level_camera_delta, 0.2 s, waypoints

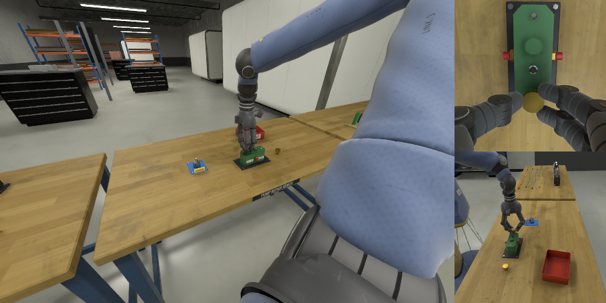R 80 371 657, 0 100 1, 39 1 -92, 16, tips 0 -19 176, 15 18 177, -15 19 177. Camera 475, 0 52 85, 100 0 0

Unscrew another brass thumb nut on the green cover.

R499500498500451500485t500517493i500489496m500490497
